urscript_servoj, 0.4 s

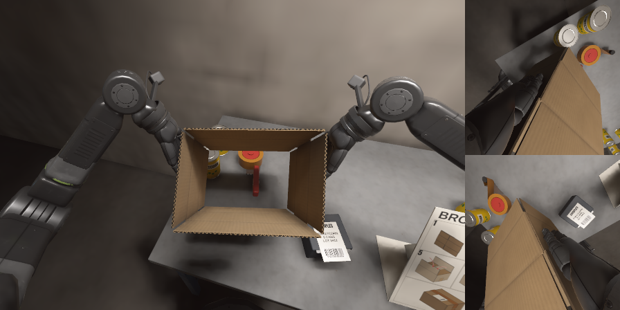R joints 71 51 -62 110 101 -80 144, 419 -95 341, -3 93 -37, 2 -37 -93, 30, tips 56 104 74, 27 145 95, 5 155 100, -18 146 97, -39 121 88. L joints 48 36 -31 112 84 -101 149, 417 88 335, 2 -93 -36, 0 -36 93, 30, tips 56 -104 74, 27 -144 96, 4 -154 101, -18 -146 97, -40 -122 86. Torso joints 374. Base. Head 5 47. Camera 72 7 705, 68 6 -73, 9 -100 0
servoj([1.2319, 0.8858, -1.0786, 1.9174, 1.7546, -1.4007, 2.5082]) # right
rq_move(174) # right
set_thumb([0.056, 0.104, 0.074]) # right
set_index([0.027, 0.145, 0.095]) # right
set_middle([0.005, 0.155, 0.100]) # right
set_ring([-0.018, 0.146, 0.097]) # right
set_little([-0.039, 0.121, 0.088]) # right
servoj([0.8429, 0.6210, -0.5353, 1.9538, 1.4709, -1.7711, 2.6041]) # left
rq_move(174) # left
set_thumb([0.056, -0.104, 0.074]) # left
set_index([0.027, -0.144, 0.096]) # left
set_middle([0.004, -0.154, 0.101]) # left
set_ring([-0.018, -0.146, 0.097]) # left
set_little([-0.040, -0.122, 0.086]) # left
set_torso([0.374])
set_base([0.000, 0.000, 0.0000])
set_head([0.0890, 0.8197])

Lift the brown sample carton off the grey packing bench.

servoj([1.2359, 0.6941, -1.1351, 1.6556, 1.9344, -1.5421, 2.5364]) # right
rq_move(215) # right
set_thumb([0.055, 0.104, 0.074]) # right
set_index([0.026, 0.137, 0.103]) # right
set_middle([0.004, 0.147, 0.109]) # right
set_ring([-0.018, 0.142, 0.101]) # right
set_little([-0.040, 0.123, 0.084]) # right
servoj([0.9222, 0.7112, -0.6957, 1.7324, 1.7626, -1.7489, 2.6045]) # left
rq_move(214) # left
set_index([0.027, -0.143, 0.098]) # left
set_middle([0.005, -0.142, 0.114]) # left
set_ring([-0.017, -0.141, 0.101]) # left
set_little([-0.040, -0.124, 0.084]) # left
set_torso([0.372])
set_base([0.000, 0.000, -0.0001])
